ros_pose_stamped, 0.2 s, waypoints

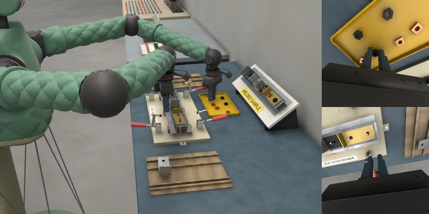R 661 -165 145, 0 0 -100, 0 -100 0, 13. L 933 169 18, 0 -1 -100, -72 -69 0, 17. Base. Camera 518 -1413 748, 9 90 -43, 99 -12 -4
right_pose: {position: {x: 0.6609, y: -0.1649, z: 0.1448}, orientation: {x: -1.000, y: -0.001, z: 0.000, w: 0.001}}
right_gripper: {position: 0.0135}
left_pose: {position: {x: 0.9327, y: 0.1689, z: 0.0184}, orientation: {x: 0.920, y: -0.393, z: 0.002, w: 0.002}}
left_gripper: {position: 0.0175}
base: {forward: 0.0000, left: 0.0000, turn_left: 0.000}

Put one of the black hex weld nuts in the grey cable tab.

right_pose: {position: {x: 0.6326, y: -0.2097, z: 0.1494}, orientation: {x: -1.000, y: -0.001, z: 0.007, w: -0.001}}
left_pose: {position: {x: 0.9330, y: 0.1691, z: 0.0173}, orientation: {x: 0.920, y: -0.393, z: 0.002, w: 0.003}}
left_gripper: {position: 0.0000}
